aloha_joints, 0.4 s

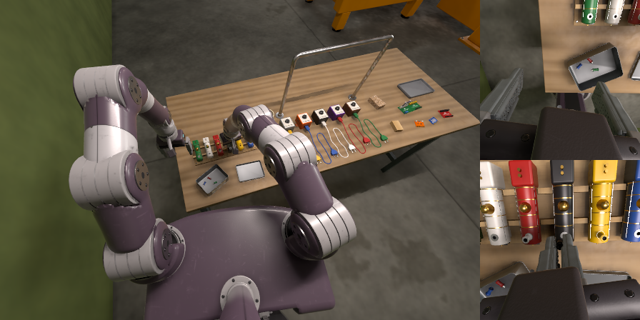R joints -18 70 27 49 1 20 -1, 568 -20 97, 22 8 -97, 32 -95 -1, 9. L joints 2 39 21 95 0 24 -2, 461 202 238, 0 0 -100, 0 -100 0, 94. Torso joints 900. Camera 9 -8 957, 47 -6 -88, -12 -99 0
[0.032, 0.681, 0.371, 1.662, 0.001, 0.427, -0.033, 1.00, -0.320, 1.230, 0.468, 0.857, 0.017, 0.351, -0.017, 0.10, 0.900]

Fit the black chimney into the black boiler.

[0.032, 0.680, 0.372, 1.663, 0.000, 0.427, -0.031, 1.00, -0.310, 1.289, 0.458, 0.820, 0.009, 0.331, -0.005, 0.00, 0.900]
